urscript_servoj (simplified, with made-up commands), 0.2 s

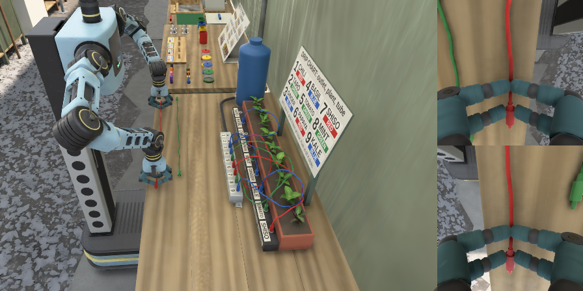R joints 36 88 -86 131 51 -55 55, 248 -315 22, 0 2 -100, 100 1 0, 0, tips 19 -6 109, 19 8 109, -19 12 108, -19 -12 108. L joints 19 67 -70 135 39 -75 69, 244 208 22, 0 -2 -100, -100 0 0, 0, tips 19 7 109, 19 -7 109, -19 -11 108, -19 12 108. Torso joints 790. Base. Camera 371 -1200 926, 10 77 -63, 99 -10 3
right: servoj([0.6232, 1.5291, -1.5047, 2.2941, 0.8827, -0.9681, 0.9633])
right: rq_move(255)
right: set_thumb([0.019, -0.006, 0.109])
right: set_index([0.019, 0.008, 0.109])
right: set_middle([-0.019, 0.012, 0.108])
right: set_ring([-0.019, -0.012, 0.108])
left: servoj([0.3378, 1.1649, -1.2182, 2.3497, 0.6843, -1.3158, 1.2119])
left: rq_move(255)
left: set_thumb([0.019, 0.007, 0.109])
left: set_index([0.019, -0.007, 0.109])
left: set_middle([-0.019, -0.011, 0.108])
left: set_ring([-0.019, 0.012, 0.108])
set_torso([0.790])
set_base([0.000, 0.000, 0.0000])

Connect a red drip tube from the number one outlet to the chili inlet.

right: servoj([0.6554, 1.5659, -1.4699, 2.3331, 0.9939, -0.9955, 0.9335])
right: set_thumb([0.019, -0.001, 0.106])
right: set_index([0.019, -0.001, 0.103])
right: set_middle([-0.019, 0.004, 0.103])
right: set_ring([-0.019, -0.004, 0.103])
left: servoj([0.3669, 1.1780, -1.1798, 2.3921, 0.7684, -1.3654, 1.2383])
left: set_thumb([0.019, 0.002, 0.106])
left: set_index([0.019, 0.001, 0.103])
left: set_middle([-0.019, -0.004, 0.104])
left: set_ring([-0.019, 0.005, 0.103])
set_base([0.000, 0.000, 0.0002])
